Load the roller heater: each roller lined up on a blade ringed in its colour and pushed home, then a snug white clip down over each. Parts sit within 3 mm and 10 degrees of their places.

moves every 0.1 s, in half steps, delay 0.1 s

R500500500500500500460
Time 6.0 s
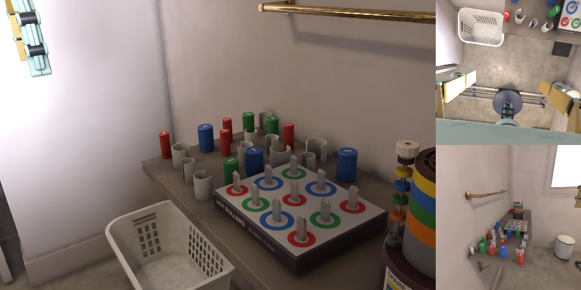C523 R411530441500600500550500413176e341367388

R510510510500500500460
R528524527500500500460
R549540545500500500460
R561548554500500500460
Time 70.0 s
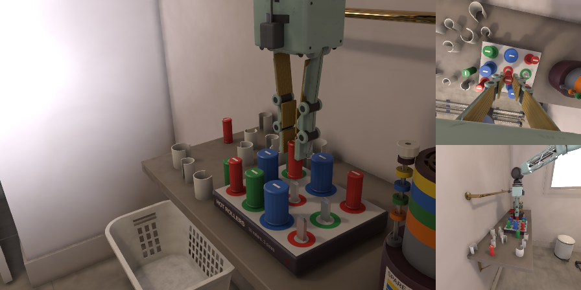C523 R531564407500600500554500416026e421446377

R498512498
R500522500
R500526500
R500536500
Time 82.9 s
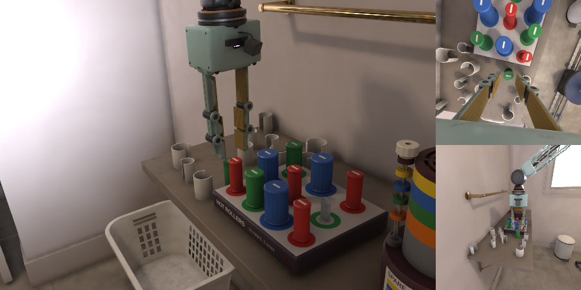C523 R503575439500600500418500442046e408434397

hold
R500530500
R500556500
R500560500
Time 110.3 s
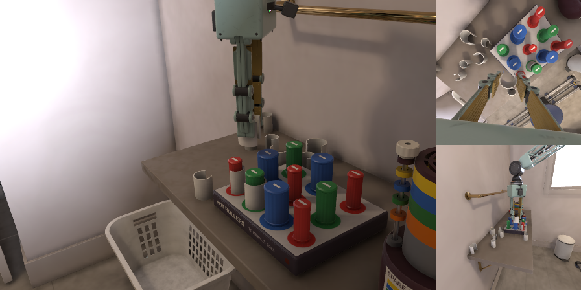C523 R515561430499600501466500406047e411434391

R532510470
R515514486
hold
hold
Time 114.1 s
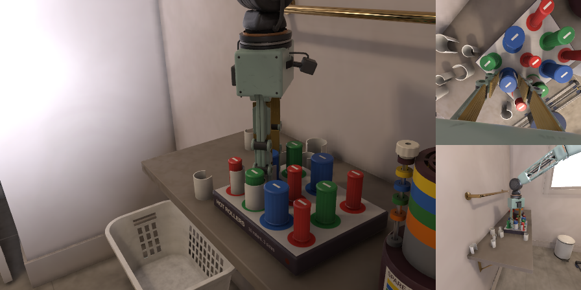C523 R521584424500600500466500406057e419450389

R500442500
R498414500500494498500
R491404504499488494500
R474404512498484492500
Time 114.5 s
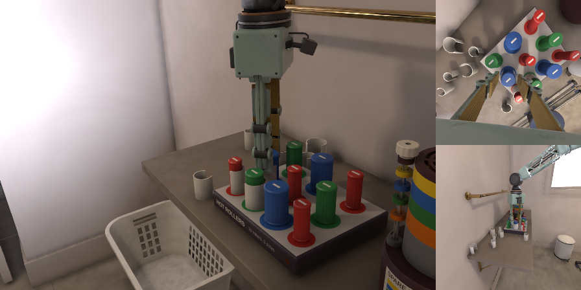C523 R521574424501600500467500405057e417443388

R456412522496482491500
R444438545495478489500
R439464569497476486496
R454490588497476486500
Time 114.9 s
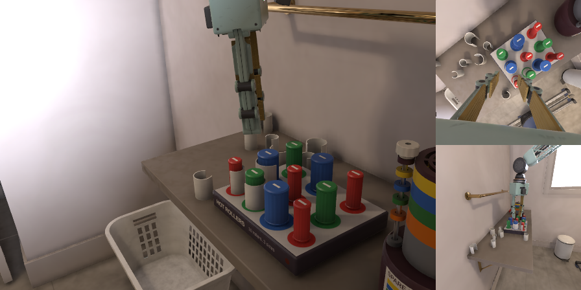C523 R513556429509600499480501402057e405424390

R470506599497476488500
R488516605498478490500
R497516607499478488500
R501514606503478487500
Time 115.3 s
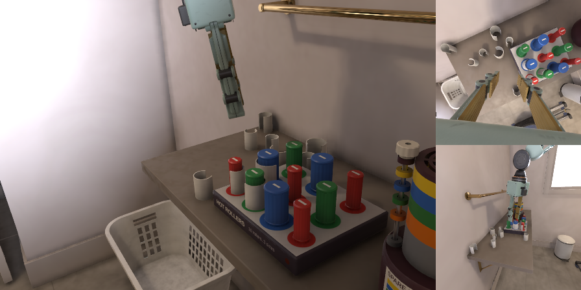C523 R506556449518598499498499400057e397420402

R505514607505478485500
R509514605505480487500
R513512606505480487500
R521514606505480487500
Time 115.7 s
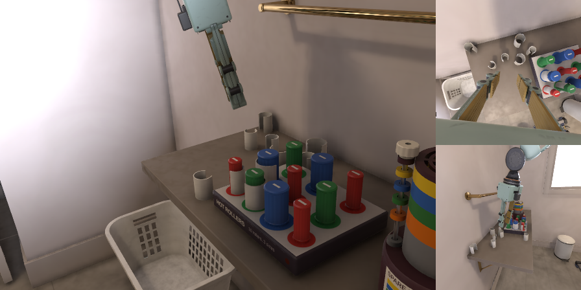C523 R508559472526596502513499401053e395426413

R527514603506482489500
R536518601506482489500
R542522597508484488500
R545530595508484488500
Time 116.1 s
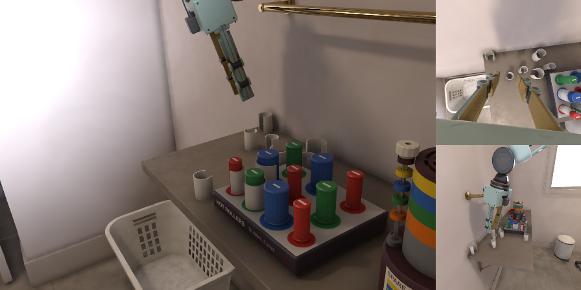C523 R514562493532595507526498403053e397439423

R548538588508486488500
R549550575508486488500
R542554560508486488500
R532554542508486490500
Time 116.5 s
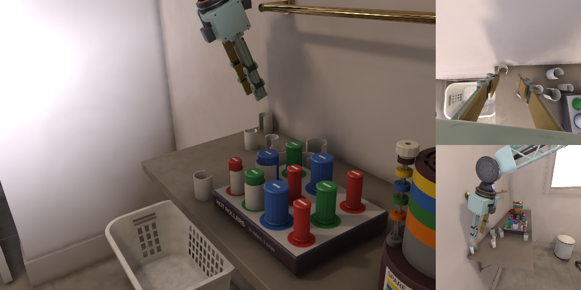C523 R523569511536593512535499407053e401462432

R517546523506490490500
R510526506507494492500
hold
hold
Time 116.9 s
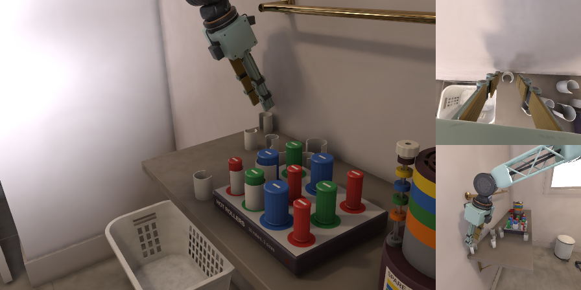C523 R527579517539590517542499409053e403471433

hold
hold
hold
hold
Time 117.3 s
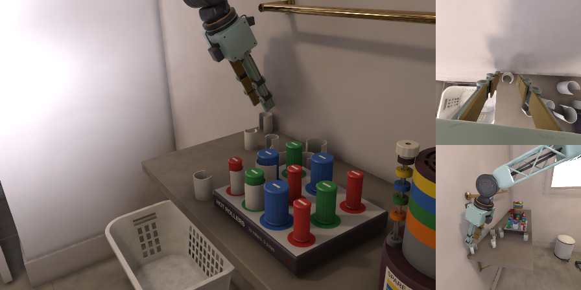C523 R527578517540590519542500409053e403469433

R502500500
hold
hold
hold
R500540500
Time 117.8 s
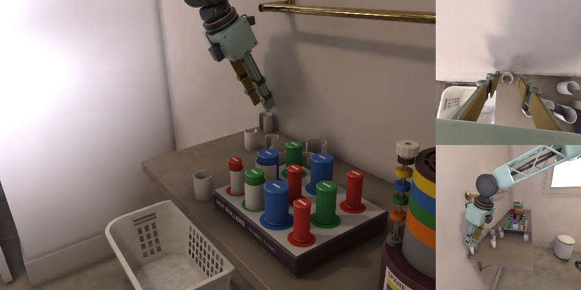C523 R527578516540590519542500409053e403470433

R500576502
R500582502
R500546502
R498512500
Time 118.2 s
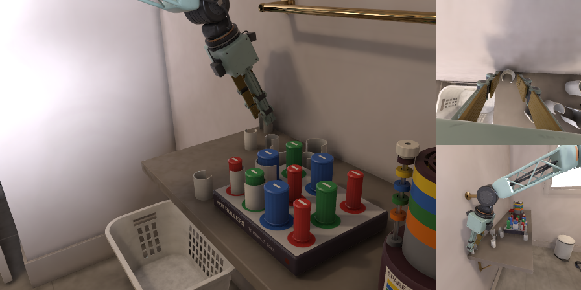C523 R528590517539590518542500409053e404477434

hold
hold
R502498500500500500460
R502500500500500500460
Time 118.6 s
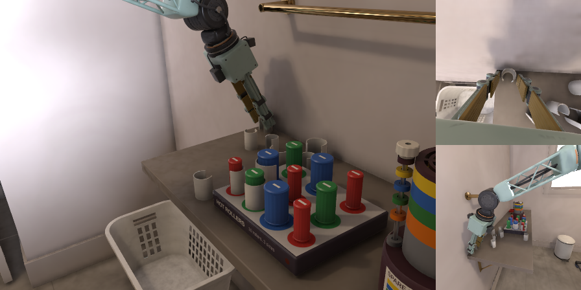C523 R527592517540590519542500409053e404478434

R500500500500500500460
R500498500500500500460
R500496498500500500490
R502474489500500500490
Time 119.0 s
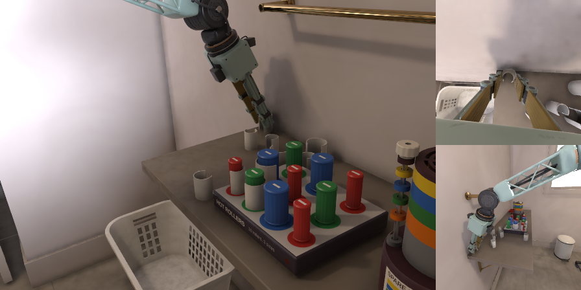C523 R527592517540590519542500409040e404478434

R503448475500500500490
R504434444
R506442417
R508450398
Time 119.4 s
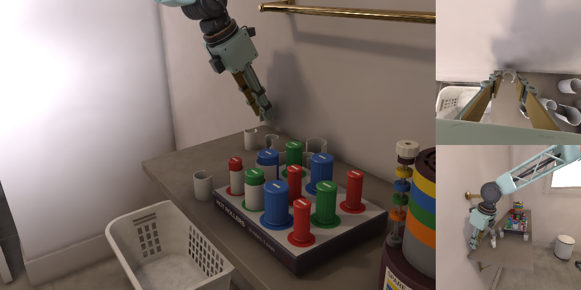C523 R528583511541589519542500409039e403466430

R509458394
R509464390
R509468390
R509470392
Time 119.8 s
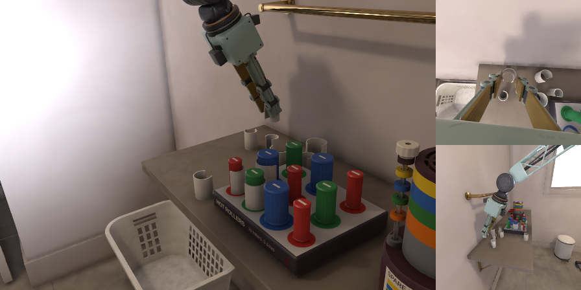C523 R529574489541589520543500410039e404446417

R511474389
R511476389
R509474390
R509472390
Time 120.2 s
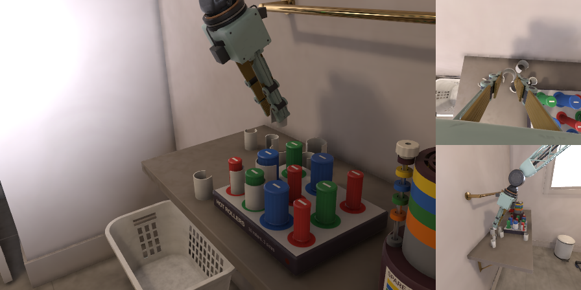C523 R530568466541589520543500410039e405433403

R509476392
R509480394
R509484402
R508494423
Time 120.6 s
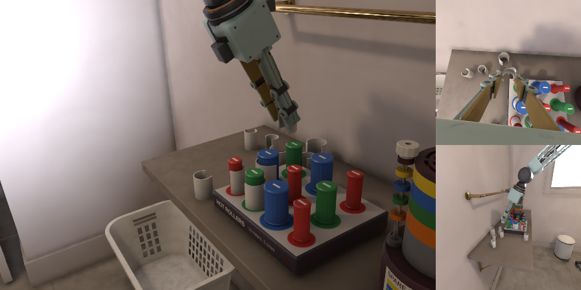C523 R531563443541589520543500410039e405423390

R507504447
R504508472
hold
R498500500
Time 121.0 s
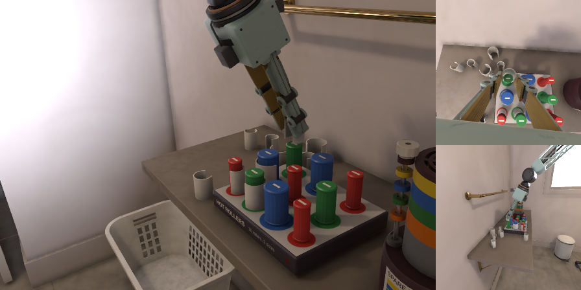C523 R532563431540590520543501410039e406421383

hold
hold
hold
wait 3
R500508502
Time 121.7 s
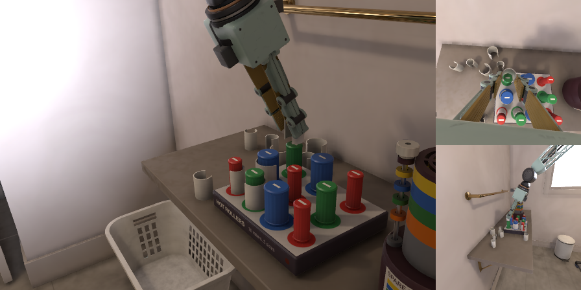C523 R532563431540590519542500409039e406420383

R500516502
R502524502
R500526500
R500536498
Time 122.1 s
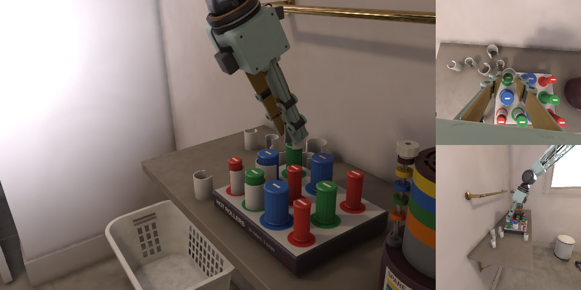C523 R532566431540590519542500409039e407422383

R498552498
R498566498
R498570500
R500568500
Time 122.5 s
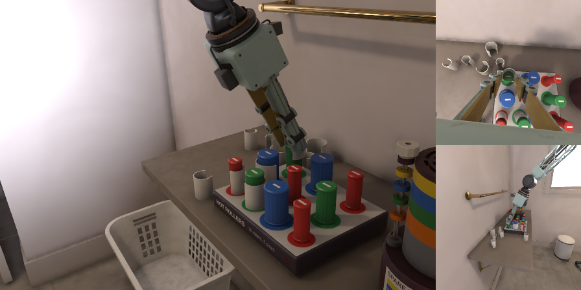C523 R532573431541589519542500409040e409425384

R500566500
R498554498
R496542499
R498528498
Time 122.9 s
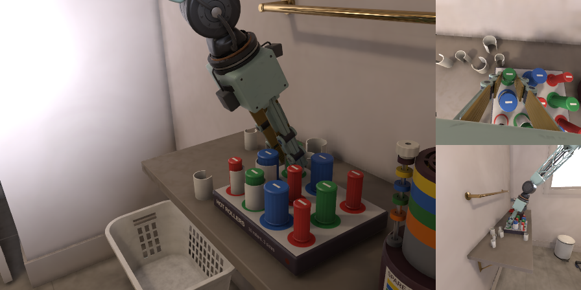C523 R532582431541589519542500409040e411431385

hold
hold
hold
R500510500
R500504500498500502510
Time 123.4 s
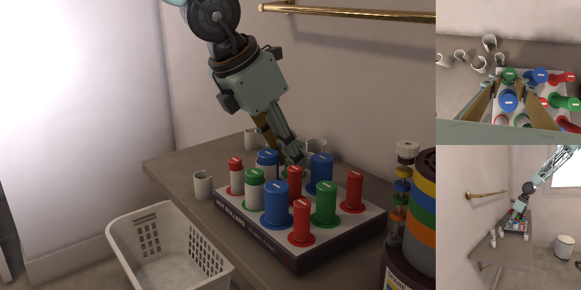C523 R532583431541589519542500409039e412432385

R500504500498500502509
hold
hold
R500496500
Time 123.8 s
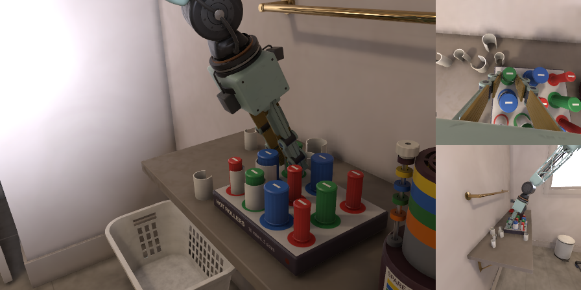C523 R532583431540590519542500409049e412432385

R500472500
R500444500
R500416500500496500500
R503406505502492500500
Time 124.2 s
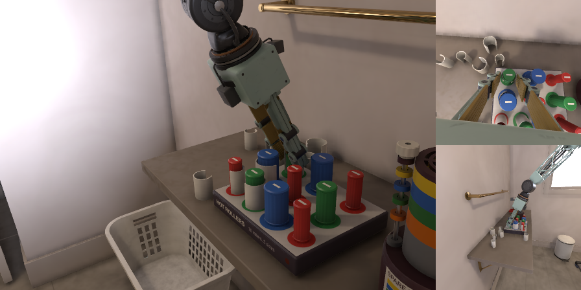C523 R532578431540590519542500409049e410429385

R513422522502488500500
R525448542502486498500
R538496563502486498500
R545532576503486495512
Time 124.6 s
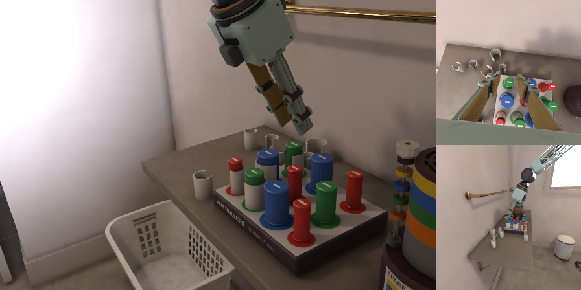C523 R535561435540589522549500413049e407423384

R551552583503486495500
R550554581505484495500
R547546576505486495500
R542544569505488493500
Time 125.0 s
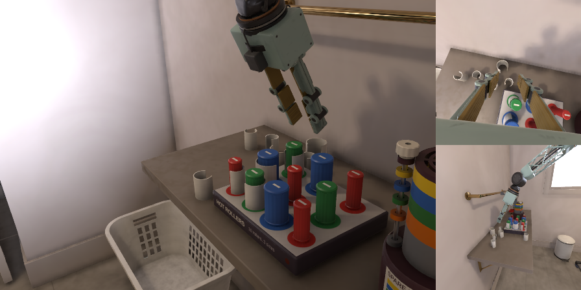C523 R545569451537589527558500419061e415441391

R533536558505490493500
R525526542505492495500
R515514521505496495500
hold
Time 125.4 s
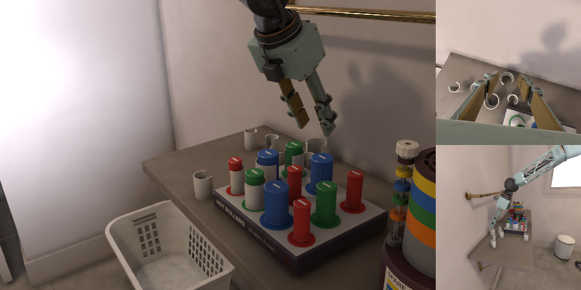C523 R552576462537588530564500423061e420458396

hold
hold
hold
hold
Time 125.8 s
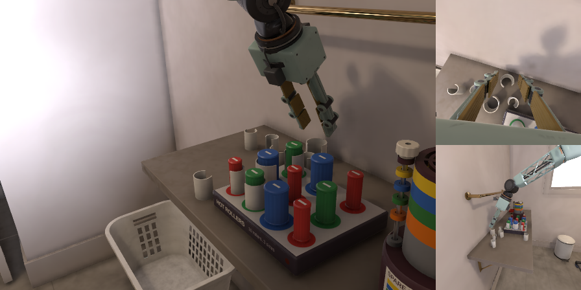C523 R553577463538587532564500423061e420458396

R500520500
R500542500
R502556502
R500552502
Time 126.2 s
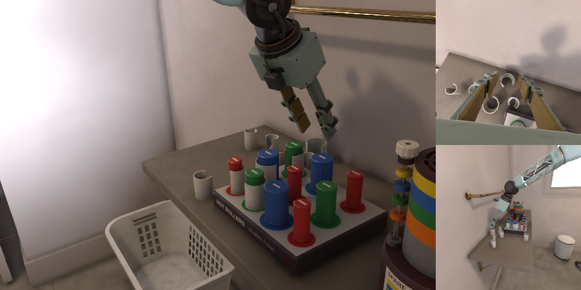C523 R553581463538587532564500423061e420460396

R500542500
R500532500
R500518498
hold
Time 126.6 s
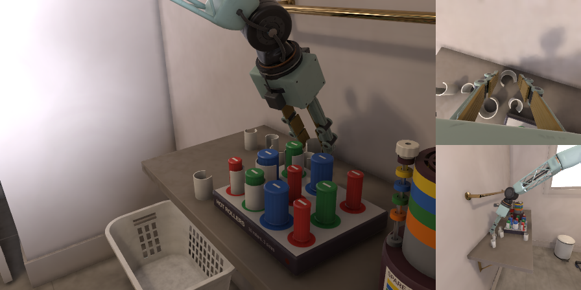C523 R553590463538587532564500423061e422466397

hold
R500498500500500500460
R500500500500500500460
R500500500500500500460
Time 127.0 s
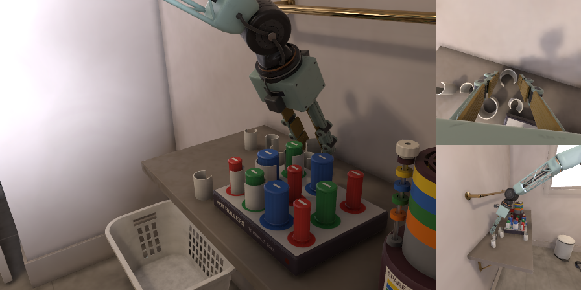C523 R553591463538587532564500423061e422466397

R500500500500500500460
R500500500500500500460
R500500500500500500490
R500496500500500500490
R500472498500500500490
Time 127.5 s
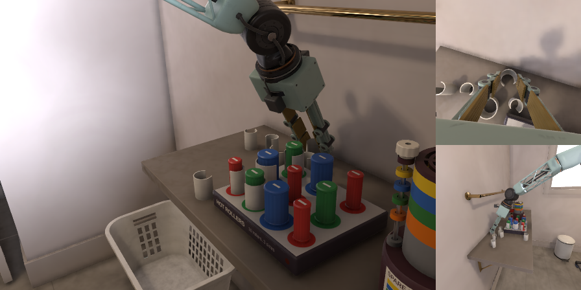C523 R553591463538587532564500423047e422466397

R499444494
R496418480
R494410464
R491416441
